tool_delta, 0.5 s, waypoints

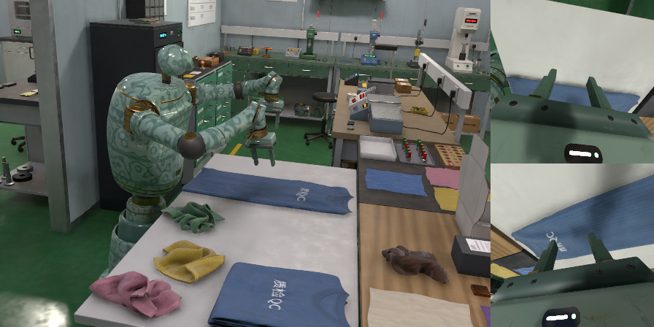R 105 617 1748, 23 96 17, -90 14 41, 59. L 141 586 2173, -1 100 -1, 96 0 -30, 58. Base. Camera 1599, 2 34 94, 100 -5 0

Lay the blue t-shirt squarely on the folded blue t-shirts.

R501510493485520487500 L500500500500500500500 B500500500
